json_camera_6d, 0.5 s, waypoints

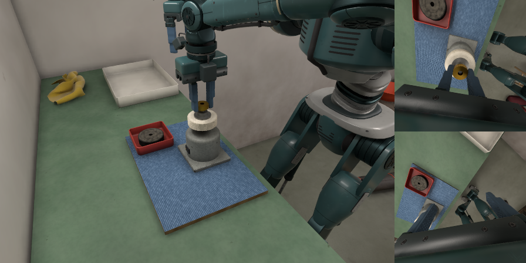R -48 -271 819, 4 83 56, 33 -54 77, 110. L 12 -68 664, 3 83 56, 91 -26 33, 30. Base. Camera 489, -3 -83 -56
{"right": {"position": [-0.048, -0.271, 0.819], "rotation": [-0.941, -0.154, 0.300, 0.335, -0.543, 0.770], "gripper": 0.110}, "left": {"position": [0.012, -0.068, 0.664], "rotation": [-0.422, -0.500, 0.757, 0.906, -0.260, 0.333], "gripper": 0.030}, "base": [0.000, 0.000, 0.000]}

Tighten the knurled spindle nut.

{"right": {"position": [-0.048, -0.271, 0.819], "rotation": [-0.938, -0.164, 0.306, 0.345, -0.544, 0.765], "gripper": 0.110}, "left": {"position": [0.012, -0.067, 0.664], "rotation": [-0.223, -0.543, 0.810, 0.974, -0.151, 0.167], "gripper": 0.001}, "base": [0.000, 0.000, 0.000]}
